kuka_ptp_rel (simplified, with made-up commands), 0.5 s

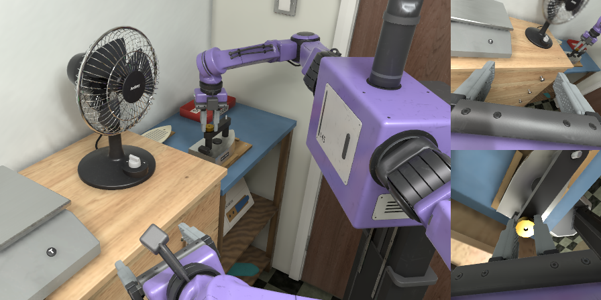R joints 110 103 66 128 -62 -108 -33, 353 -414 138, 0 0 -100, -100 -5 0, 27. L joints 136 88 46 103 -6 -67 138, 511 301 321, 35 -87 -36, -87 -44 22, 94. Torso joints 814. Base. Camera 495 757 775, -14 -84 -52, -99 13 5

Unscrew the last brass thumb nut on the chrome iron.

R: PTP_REL {A1 0.89, A2 0.03, A3 -0.78, A4 0.03, A5 0.10, A6 -0.46, A7 -59.66}
R: GRIP(0.0)
